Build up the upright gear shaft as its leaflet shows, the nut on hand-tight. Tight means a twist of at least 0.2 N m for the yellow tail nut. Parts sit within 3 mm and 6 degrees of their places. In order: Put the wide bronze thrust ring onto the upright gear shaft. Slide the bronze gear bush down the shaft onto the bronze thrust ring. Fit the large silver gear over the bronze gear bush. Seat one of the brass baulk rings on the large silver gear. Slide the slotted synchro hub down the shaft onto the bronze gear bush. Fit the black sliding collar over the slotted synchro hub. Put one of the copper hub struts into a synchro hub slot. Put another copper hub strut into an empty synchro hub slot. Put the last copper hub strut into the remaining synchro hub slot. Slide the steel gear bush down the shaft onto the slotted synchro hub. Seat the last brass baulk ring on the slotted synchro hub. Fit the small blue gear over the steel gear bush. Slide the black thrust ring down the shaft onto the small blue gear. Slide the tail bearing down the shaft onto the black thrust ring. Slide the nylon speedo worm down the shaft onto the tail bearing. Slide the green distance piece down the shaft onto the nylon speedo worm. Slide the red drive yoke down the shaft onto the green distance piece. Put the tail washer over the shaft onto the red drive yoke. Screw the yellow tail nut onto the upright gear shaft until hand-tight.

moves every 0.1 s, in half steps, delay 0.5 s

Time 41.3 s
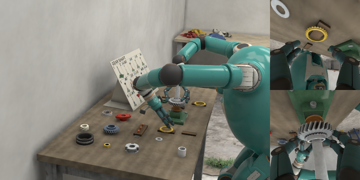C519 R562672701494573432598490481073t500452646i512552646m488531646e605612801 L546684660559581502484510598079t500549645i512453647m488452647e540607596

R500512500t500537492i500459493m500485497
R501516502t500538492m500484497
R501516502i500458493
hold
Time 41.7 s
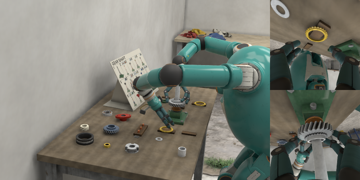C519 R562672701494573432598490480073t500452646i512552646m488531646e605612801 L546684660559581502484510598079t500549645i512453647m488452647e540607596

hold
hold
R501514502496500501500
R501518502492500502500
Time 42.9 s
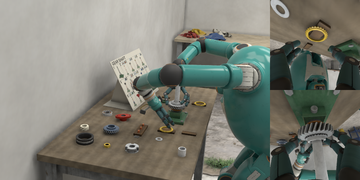C519 R562676701493570429598490481072t500453645i512553646m488531646e606616802 L546684660559581502484510598079t500549645i512453647m488452647e540607596

R501526502
hold
hold
hold
R501504502
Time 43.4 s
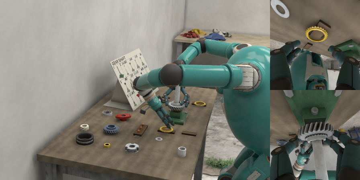C519 R562677701493569428598490481072t500453645i512553646m488531646e606617802 L546684660559581502484510598079t500549645i512453647m488452647e540607596

R501498502500500500500
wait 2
R500502500t500528495i500467496m500488497 L500518500m500501500
Rt500510499i500489500m500496499 L499536498t500499500m500500499
Rt500499500i500501500m500501500 L499542498t500495500i500503500m500503500
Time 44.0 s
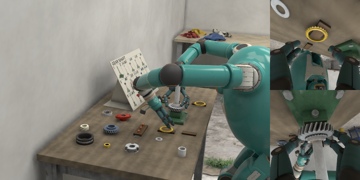C519 R562679701493569428598490481072t500453645i512553646m488531646e607619802 L546684659559581502484510598079t500549645i512453647m488452647e540607596

Rt500498500i500502500m500502500 L498536501501500502500t500498500i500502500m500502500
Rt500497500i500503500m500503500 L500522500t500497500i500502500m500503500
R500500500t500496500i500503500m500504500 L500508500t500502500i500500499m500501500
Rt500489500i500510500m500521500 Lt500501500i500501500
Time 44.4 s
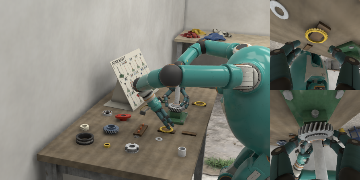C519 R562679701493569428598490481072t500453645i512553646m488531646e607619802 L546686659559581502484510598079t500549645i512453647m488453647e540608596

Rt500492500i500507500m500524500 Lt500496500i500504500m500504500
Rt500496500i500503500m500518500 Lt500495500i500505500m500505500
Ri500496500 Li500505500m500505500
Ri500494500 Lt500495500i500505500m500505500
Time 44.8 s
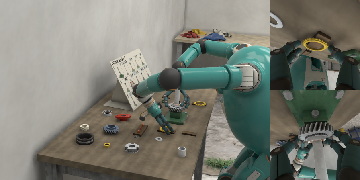C519 R562679701493569428598490481078t500450645i512556646m488534646e607619802 L546692659558581502484509598073t500545645i512454647m488455646e540612597

Ri500494500 Lt500495500i500505500m500505500
Lt500495500i500505500
Lt500498500i500501500m500501500
Lt500495500i500504500m500502500
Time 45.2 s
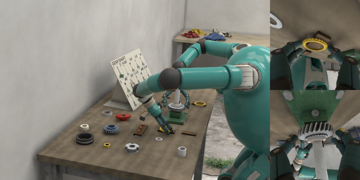C519 R562679701493569428598490481100t500442645i512563646m488555647e607619802 L546692660558581502484509598068t500543645i512458647m488459646e540612597

Lt500494500m500502500
Lt500493500i500505500m500503500
Li500506500m500503500
hold
Lt500494499i500507499m500502500
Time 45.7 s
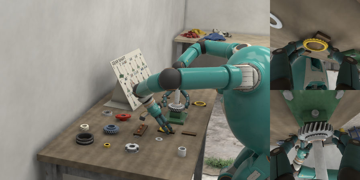C519 R562679701493569428598490481097t500443645i512556646m488556647e607619802 L546692660558581502484509598062t500541645i512460647m488464646e540612597

R499498504
R502488520 L501496498
R506478542500498500500t500503500i500495500m500496500 L502486499
R518468566502490499500t500504500i500494500m500495500 L501474502
R530464579504478499500i500494500m500495500 L501462504500498500500
R547466578506462500500t500503500i500495500m500495500 L504440513500486500500e507466488
R561474571509446502500t500503500m500496500 L509420524499474498500e511454482
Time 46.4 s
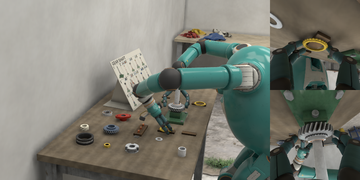C519 R562678702493569428598490481097t500443645i512556646m488556647e607619803 L546692659558581502484509598059t500540645i512460647m488467646e540612597

R569482569511438501500 L513410536499462498500e516450476
R571490568511436501500t500503500e514482506 L517406543500454500500
R573506568511436501500t500501500i500498500m500498500e512488505 L520406546500452500500
R573518568511436503500t500504500i500495500m500495500e512492505 L518400547500450500500
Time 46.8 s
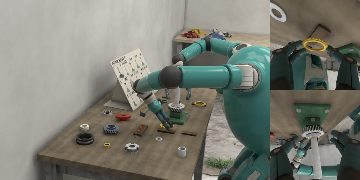C519 R567671717501570429599490492088t500446645i512551646m488551647e617615808 L546686660558581503482509598059t500539645i512460647m488467647e540609596

R571532568510438505500t500501500i500499500m500499500e511500503 L518404547499450498500
R567540563508440506500t500502500m500501500e514504504 L521406548499450498500
R559542555508448506500 L519404551500452500500
R549544544507458504500 L523416554499454498500
